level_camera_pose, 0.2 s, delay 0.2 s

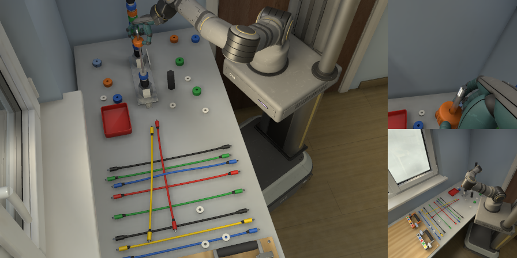R -189 1064 1088, -22 90 -38, -86 0 50, 18, tips 14 18 91, 14 59 92, 5 38 53. Base. Camera 1344, 0 82 57, 100 0 0
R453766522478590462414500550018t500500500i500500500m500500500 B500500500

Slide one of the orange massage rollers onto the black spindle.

R453793522478590462414500550003t500504499i501494498m500500501
